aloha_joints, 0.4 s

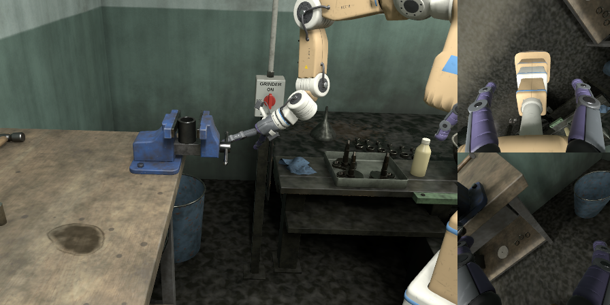R joints 145 100 126 96 45 -46 -122, 148 -688 887, 43 -63 -65, -89 -18 -41, 126, tips 0 -100 128, 0 102 129. L joints 121 -14 -98 93 -72 29 -70, 283 -26 1159, 0 0 -100, 0 -100 0, 126, tips 0 75 146, 0 -74 147. Torso joints 645. Camera 957 83 1400, -64 -64 -43, -72 70 3
[2.116, -0.236, -1.716, 1.631, -1.252, 0.508, -1.230, 1.00, 0.000, 0.075, 0.146, 0.000, -0.074, 0.147, 2.533, 1.747, 2.192, 1.668, 0.790, -0.810, -2.129, 1.00, 0.000, -0.100, 0.128, 0.000, 0.102, 0.129, 0.645]

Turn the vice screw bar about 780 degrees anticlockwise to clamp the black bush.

[2.115, -0.235, -1.717, 1.633, -1.251, 0.507, -1.229, 1.00, 0.000, 0.075, 0.146, 0.000, -0.074, 0.147, 2.489, 1.641, 2.175, 1.767, 0.836, -0.849, -2.078, 1.00, 0.000, -0.106, 0.122, 0.000, 0.102, 0.129, 0.645]
